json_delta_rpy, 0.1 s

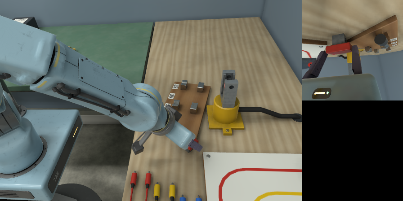R 552 17 866, 40 40 -83, -71 71 0, 66. Base. Camera 561 -437 1365, -12 76 -64, 99 9 -9

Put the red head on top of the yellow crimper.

{}
